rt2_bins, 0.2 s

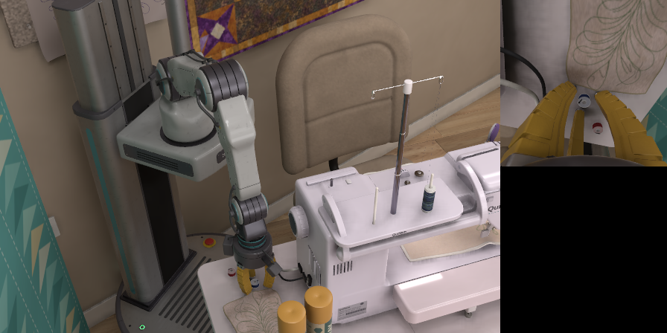R 381 -247 9, 0 0 -100, -22 -98 0, 36. Camera 890 -1065 1144, -41 66 -63, 88 48 -6

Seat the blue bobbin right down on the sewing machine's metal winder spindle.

0 128 128 128 128 128 128 255
